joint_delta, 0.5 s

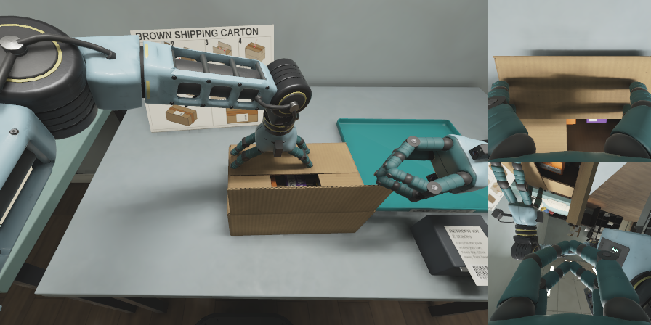R joints 71 101 -81 119 -9 73 -23, 330 -226 261, -5 98 -17, -96 -10 -26, 0, tips 18 -5 130, 19 5 131, -19 5 130, -19 -5 130. L joints 107 0 -111 80 -77 71 -13, 473 -67 117, 14 0 -99, 2 -100 0, 112, tips 19 87 118, 19 -88 118, -19 -88 118, -19 88 118. Torso joints 613. Base. Head 0 52. Camera 126 -2 547, 62 0 -79, 0 -100 0

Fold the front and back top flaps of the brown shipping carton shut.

R522537369537496495104500t500499500i500498498m500499499r500501499 L501496491499501491501500t500501500i500500500m500501501r500499500 T501 B500500500
